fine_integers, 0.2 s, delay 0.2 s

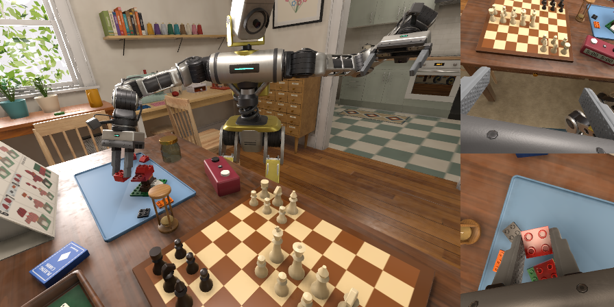R 548 -294 130, 42 -3 -91, -8 -100 0, 30. L 266 434 352, 62 -50 -61, -65 -76 -4, 110. Base. Camera 986 155 428, -87 -23 -43, -23 97 -6
54776,-29402,12980,30488,-1208,6758,3046,26622,43434,35180,24266,-9294,12211,11000,0,0,0

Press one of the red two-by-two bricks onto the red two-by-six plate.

45727,-29771,15169,30849,1280,6753,2067,26619,43436,35186,24271,-9294,12213,11000,-22,1,1
